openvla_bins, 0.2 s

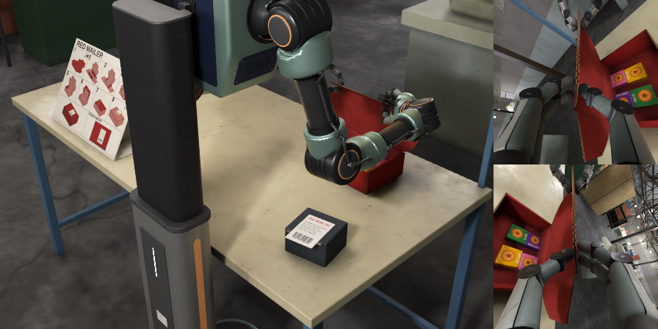R 392 -166 1776, -17 -20 97, 41 -90 -12, 4, tips 0 -11 145, 12 10 147, -12 10 147. L 271 -237 1896, 90 42 -10, -41 90 12, 4, tips 0 12 145, 12 -9 147, -12 -10 146. Base. Camera 1048, -3 -85 -52

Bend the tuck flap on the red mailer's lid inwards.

128 128 128 128 128 128 55 128 119 128 128 137 128 128 137 128 128 128 128 128 128 128 55 128 137 128 128 119 128 128 119 129 128 128 128
